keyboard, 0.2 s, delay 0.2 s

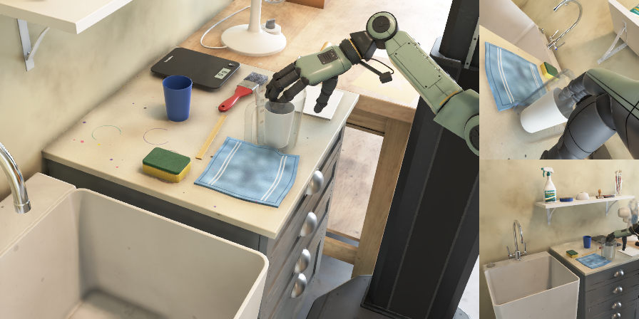R 175 769 1235, -35 93 11, -87 -28 -41, 108, tips 20 -8 148, 27 121 150, 5 117 151, -16 123 145. Camera 867, 3 60 80, 100 -5 0

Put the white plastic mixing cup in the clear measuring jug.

> d2 r37 w2 z7
